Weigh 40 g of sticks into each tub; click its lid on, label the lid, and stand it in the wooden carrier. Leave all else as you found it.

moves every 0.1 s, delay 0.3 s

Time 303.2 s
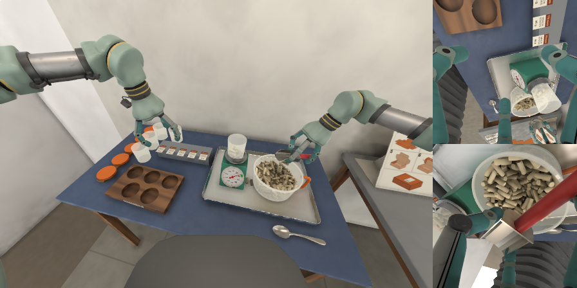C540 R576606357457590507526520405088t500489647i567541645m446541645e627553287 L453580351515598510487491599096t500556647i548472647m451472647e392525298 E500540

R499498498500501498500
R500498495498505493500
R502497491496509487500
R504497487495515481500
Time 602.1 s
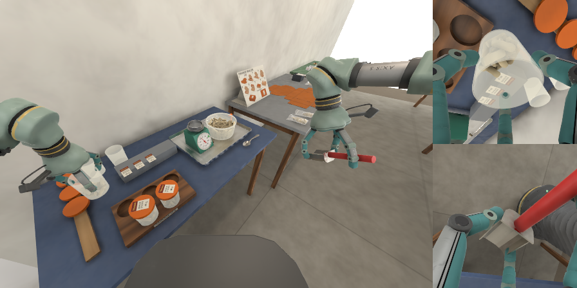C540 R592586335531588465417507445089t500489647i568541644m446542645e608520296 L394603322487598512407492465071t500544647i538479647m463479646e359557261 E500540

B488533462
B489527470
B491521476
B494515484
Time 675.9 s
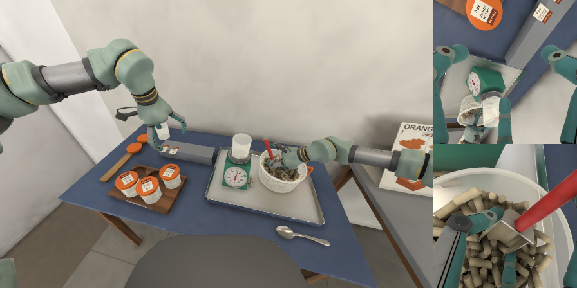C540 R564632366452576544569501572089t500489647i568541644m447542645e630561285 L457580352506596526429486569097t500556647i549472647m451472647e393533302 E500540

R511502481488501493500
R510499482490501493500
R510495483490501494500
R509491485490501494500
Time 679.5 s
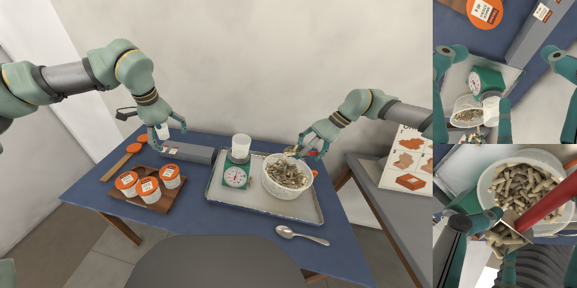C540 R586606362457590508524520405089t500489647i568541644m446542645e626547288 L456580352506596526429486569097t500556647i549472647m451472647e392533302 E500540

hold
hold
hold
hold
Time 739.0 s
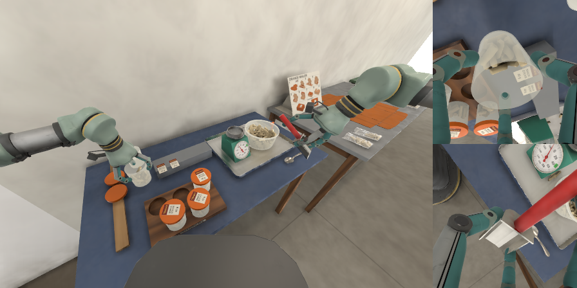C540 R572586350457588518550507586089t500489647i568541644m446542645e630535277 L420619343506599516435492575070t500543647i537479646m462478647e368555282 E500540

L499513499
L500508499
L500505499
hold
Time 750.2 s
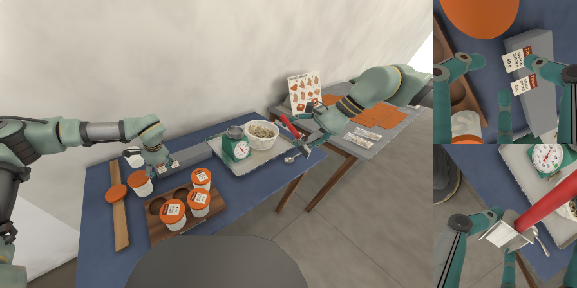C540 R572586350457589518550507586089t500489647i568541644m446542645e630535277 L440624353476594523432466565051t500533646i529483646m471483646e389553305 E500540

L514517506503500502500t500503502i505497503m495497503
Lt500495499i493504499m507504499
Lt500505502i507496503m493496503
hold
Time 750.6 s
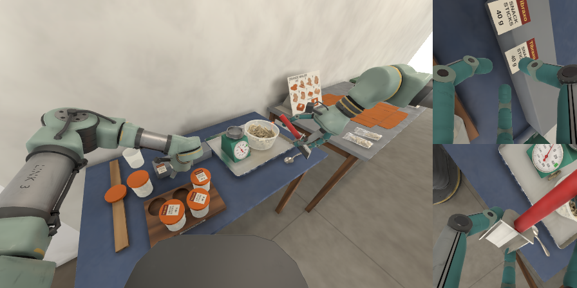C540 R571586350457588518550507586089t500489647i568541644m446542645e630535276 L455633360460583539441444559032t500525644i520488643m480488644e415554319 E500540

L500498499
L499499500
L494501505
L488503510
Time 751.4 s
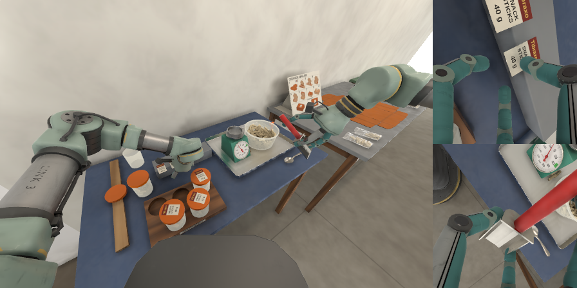C540 R572586350457588518550507586089t500489647i568541644m446542645e630535276 L453636363460583539441444559044t500529646i526485646m474485646e416556320 E500540

hold
L499499499
hold
hold
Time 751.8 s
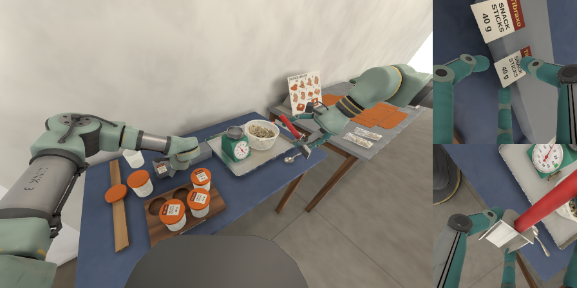C540 R572586350457588518550507586089t500489647i568541644m446542645e630535276 L451637365460583539441444558044t500529646i526485646m474485646e415557319 E500540

hold
hold
L498499498
hold
hold
L499499499
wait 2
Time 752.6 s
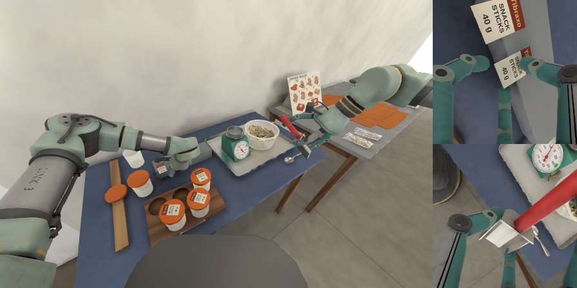C540 R572586350457588518550507586089t500489647i568541644m446542645e630535276 L450637365460583539441444558044t500529646i526485646m474485646e414558319 E500540

Lt500496500i497502500m504502500
hold
Li496502500m504503500
Lt500496500i496502500m504503500
Lt500496500i496502500m504503500
Lm504502500
Lt500496500i496502500m504502500
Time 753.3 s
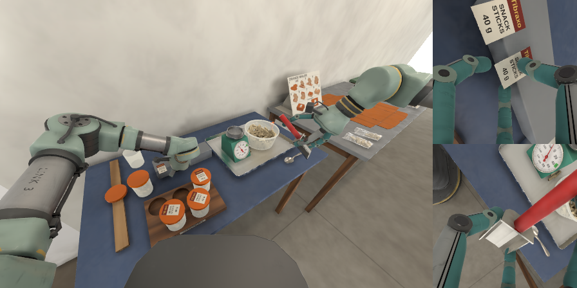C540 R572586350457588518550507586089t500489647i568541644m446542645e630535276 L450637365460583539441444558037t500526646i524486646m478487646e414558319 E500540

Lt500496500i496502500m504502500
Lm504502500
Lt500496500i496502500m504502500
Lt500496500i496502500m504502500
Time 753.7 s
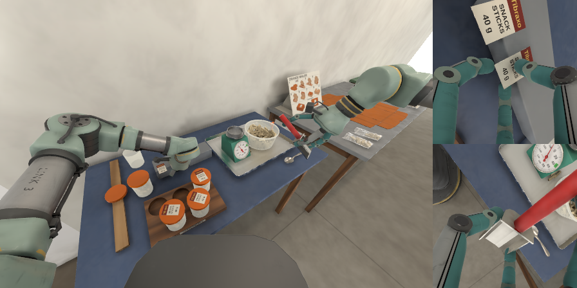C540 R572586350457588518550507586089t500489647i568541644m446542645e630535276 L450637365460583539441444558028t500522646i520488646m482489647e414558319 E500540

Li496502500m504503500
Li496503500m504503500
Lt500502500i496503500m505503500
Lt500502500i496503500
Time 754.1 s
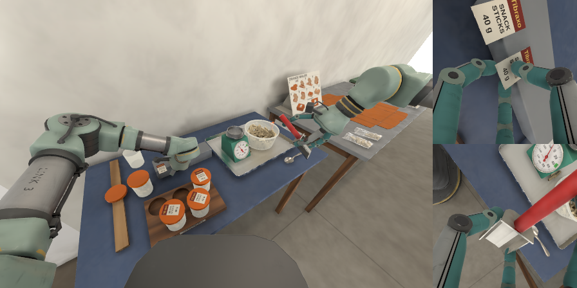C540 R572586350457588518550507586089t500489647i568541644m446542645e630535276 L450637365460583539441444558018t500517646i515491646m486492647e414558319 E500540

Li496502500
Lt500493498i494504496m507504496
Lt500491497i493504495m508504495
Lt500493498i495503497m506503496
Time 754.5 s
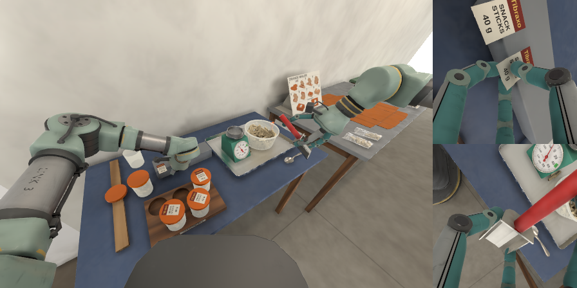C540 R572586350457588518550507586089t500489647i568541644m446542645e630535276 L450637365460583539441444558011t500517646i511494647m491495647e414558319 E500540

Li497501499
L499497499
L499493499
L499487499
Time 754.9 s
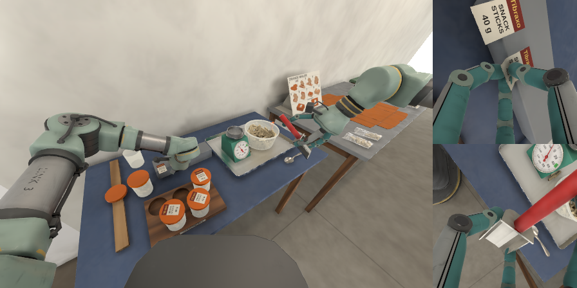C540 R572586350457588518550507586089t500489647i568541644m446542645e630535276 L450637366460583540441444558002t500514645i507497644m494497645e414558319 E500540

L500481498t500496498i496501497m505502497
L500473498t500495498i495502497m506503497
L499464499t500495498i494503496m507504496
L492458495500498500500t500495498i493503497m508504496
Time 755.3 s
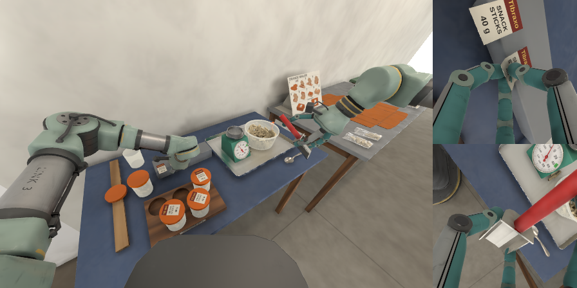C540 R572586350457588518550507586089t500489647i568541644m446542645e630535276 L450635365460583539441444558002t500512645i507497645m494497645e414556319 E500540

L481455486500494500500t500494498i492504496m509505495
L467462475500487500500t500493497i490504495m510505494
L455473466500481500500t500492496i489505494m512506493
L448484461500477501500t500491495i488506493m513507492
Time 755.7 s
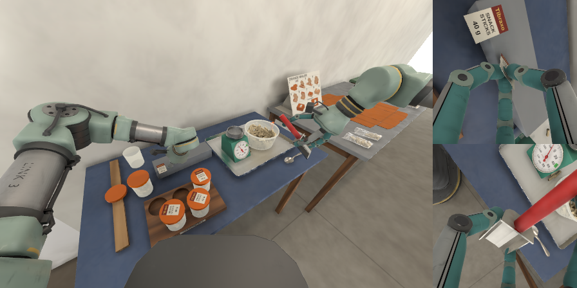C540 R572586350457588518550507586089t500489647i568541644m446542645e630535276 L450625365460583540441444558000t500511645i507497644m495498644e413549318 E500540

L445491459500475501500t500490495i487507492m514507491
L448493461500477501500i486507491m515508490
L454495466500480501500t500489494i485507490m516508489
L466495474500485501500t500488493i484508489m517509488
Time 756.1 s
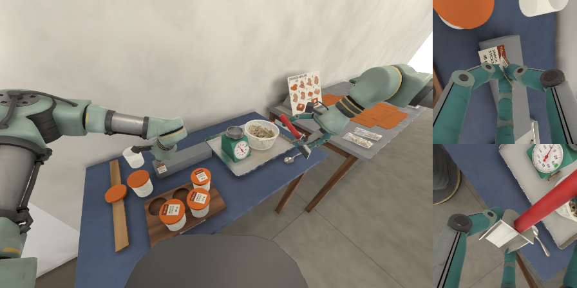C540 R572586350457588518550507586089t500489647i568541644m446542645e630535277 L437614355453583532431444546000t500510645i506497644m495498645e403541312 E500540

L481497485t500487493i483509489
hold
L498499499499499500500t500488493i484508489
Lt500489494i485508490
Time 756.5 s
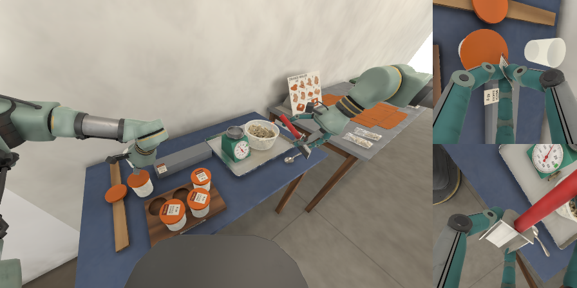C540 R572586350457588518550507586089t500489647i568541644m446542645e630535277 L421613343446582520423443527000t500510645i506497644m495498645e392540305 E500540

Lm516508489
Li486507490
L500503498t500490494i486507491m515508490
L501511498
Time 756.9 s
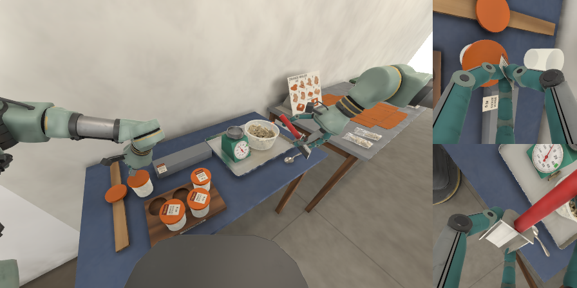C540 R572586350457588518550507586089t500489647i568541644m446542645e630535277 L419612342446582517422443525000t500509645i506498644m495498645e391540304 E500540

L501518498500500498500
L501521498499500494500
L501519498497500486500
L500516498493500477500
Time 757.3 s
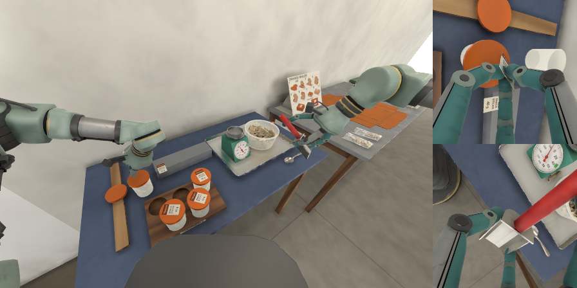C540 R572586350457588518550507586089t500489647i568541644m446542645e630535277 L419614342446582517422443525000t500510645i506498644m495498645e391540304 E500540

L498511499491500469500
L496507500489500465500
L495503500489501464500
L495502500489501464500
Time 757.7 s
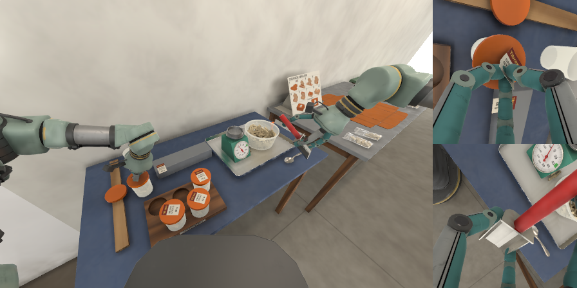C540 R572586350457588518550507586089t500489647i568541644m446542645e630535276 L420622341461591512413459528000t500510645i506498644m495498645e386547302 E500540

L496502501489500464500
L496503501489500464500
L497505500491500469500
L497509499494500479500t500490495i485508490m516509488
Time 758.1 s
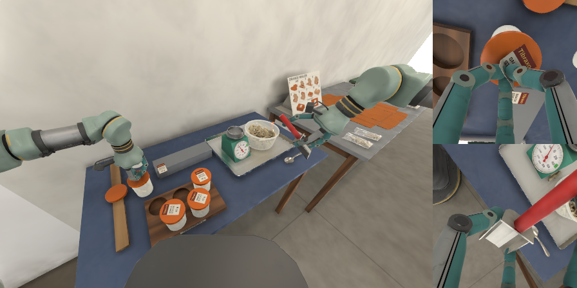C540 R572586350457588518550507586089t500489647i568541644m446542645e631535277 L421624341501600500405501531000t500510645i506498644m495498645e374556290 E500540

L499510499497500489500
L500507498498500496500m517511487
L501505498i485510489
hold
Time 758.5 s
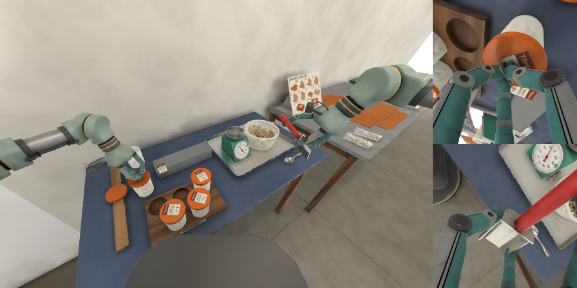C540 R572586350457588518550507586089t500489647i568541644m446542645e631535277 L420625342534594490411535529000t500507643i506495645m495495646e369563284 E500540

Lt500494497
Li486510489m516511488
Lt500511507i509497500m491497500
Lt500514509i510496500
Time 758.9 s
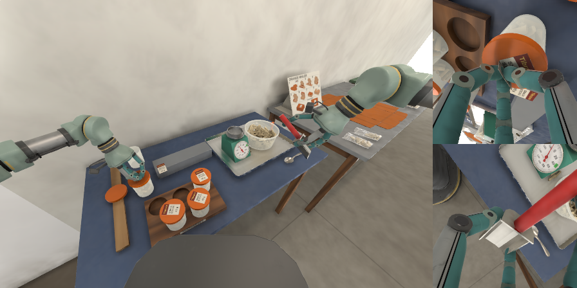C540 R572586350457588518550507586089t500489647i568541644m446542645e630535277 L420626342536593490412538528000t500506643i506495645m495495646e369564284 E500540

Lt500516509i510496501m490497500
Lt500521510i512496501m488501499
Lt500528510i513494501m487503499
Lt500532510i513493502m485506499
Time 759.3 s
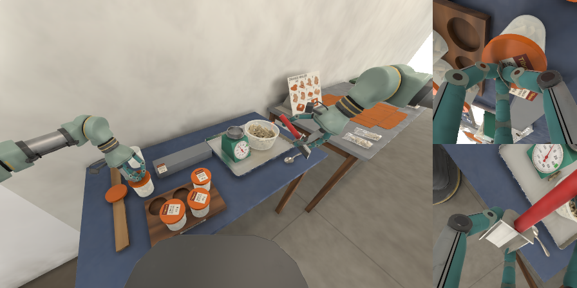C540 R572586350457588518550507586089t500489647i568541644m446542645e630535277 L420626342536593490412538528004t500505643i512492645m493492645e369564284 E500540

Lt500533509i514492501m485507498
Li514491501m483506499
Lt500531507i513492500m483501501
hold
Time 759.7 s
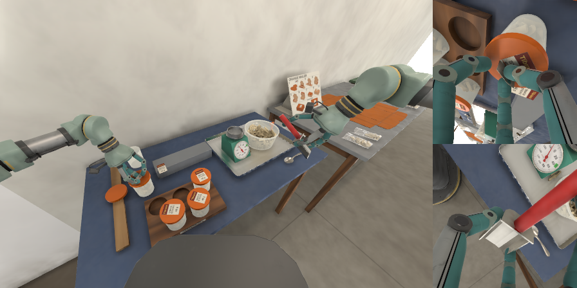C540 R572586350457588518550507586089t500489647i568541644m446542645e630535277 L420625342537592490412538529018t500508645i526486647m488494643e369564284 E500540

Lt500498500i508495499m488482504
Lt500491499m489480504
Lt500486498m489482503
Lt500491499m488490500
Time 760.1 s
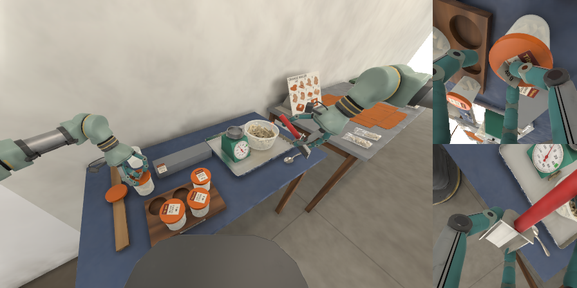C540 R572586350457588518550507586089t500489647i568541644m446542645e630535278 L420624343537593490412538529044t500516646i539478647m471497644e369563285 E500540

Lt500502503m492495499
L502499496500500501500t500515507
L502493496502500506500t500524508
L503488497503500511500t500523507e503486506
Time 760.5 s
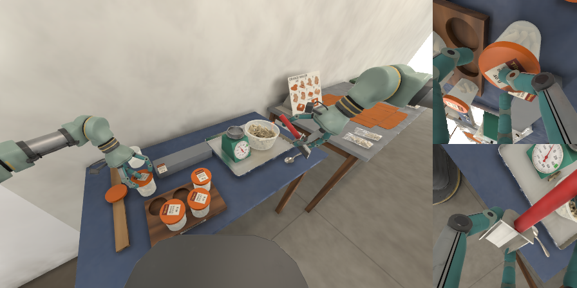C540 R572586350457589518550507586089t500489647i568541644m446542645e631535277 L420626342536593489412538528050t500499642i544475646m459477647e370564284 E500540

L507486499t500522505
L512489500t500521503
L517495499t500508500
L516502496t500492498
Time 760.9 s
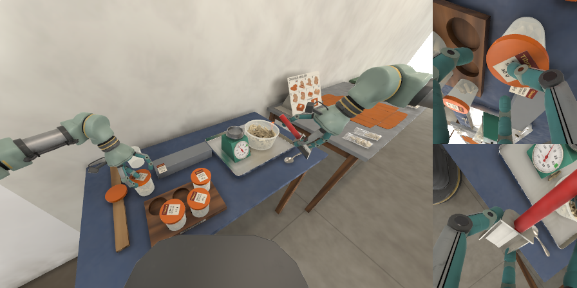C540 R572586350457588518550507586089t500489647i568541644m446542645e630535277 L421623342530595492410531529062t500516648i544475646m456475646e369562284 E500540

L511509496500500501500t500484497
L503512497t500486497
L499510499t500492498
L498504500t500494499
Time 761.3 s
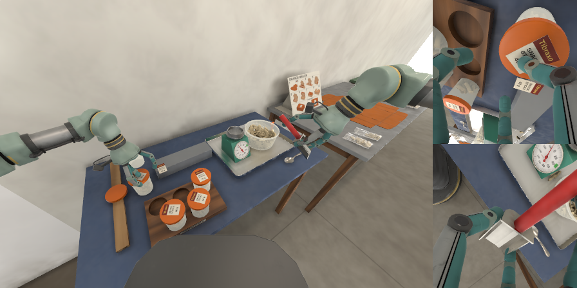C540 R572586350457589518550507586089t500489647i568541644m446542645e630535277 L426623341527596492409529529067t500524649i544475646m456475646e371560286 E500540

L498494500t500498502
L493486501t500503505
L477487506t500509506
L465495509t500505501
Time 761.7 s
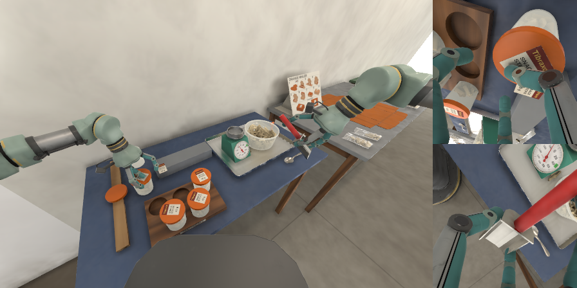C540 R572586350457588518550507586089t500489647i568541644m446542645e630535277 L426625342527596492408528529056t500507644i544475646m456475646e371562287 E500540

L472507507t500501498
L489513502
L502511499
L504504498
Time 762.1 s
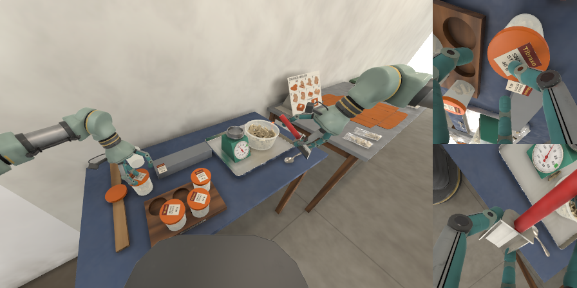C540 R572586350457588518550507586089t500489647i568541644m446542645e630535277 L418622344527596492409528529060t500513649i544475646m456475646e370560286 E500540

L502494498t500504502
L501487498t500508504
L500486499t500510505
Lt500502501
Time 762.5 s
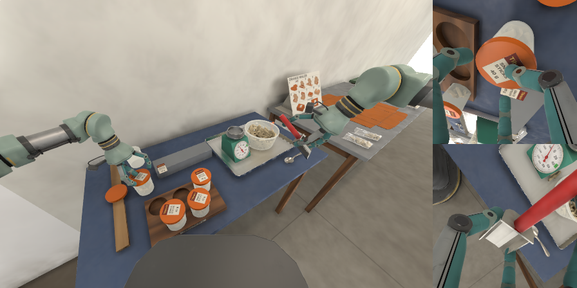C540 R572586350457588518550507586089t500489647i568541644m446542645e630535277 L417625344527596492408528529057t500509645i544475646m456475646e370561286 E500540

Lt500497499
hold
Lt500497498
hold
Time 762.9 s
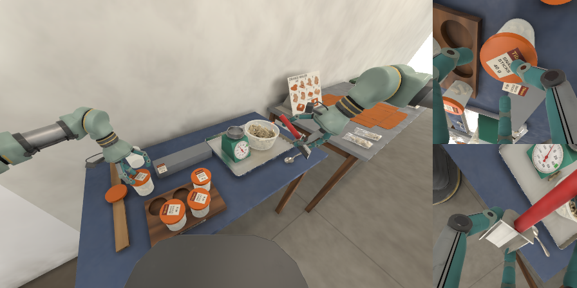C540 R572586350457589518550507586089t500489647i568541644m446542645e630535277 L417622344527596492409528529062t500516649i544475646m456475646e370560285 E500540

Lt500499499
L501498499
hold
hold
L501499499
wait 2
L500498499501501501500t500502501i496502501m504502501
L502494498503505506500t500529500i491505500m509505500
L505491497505509513500t500537500i499501500m501500500
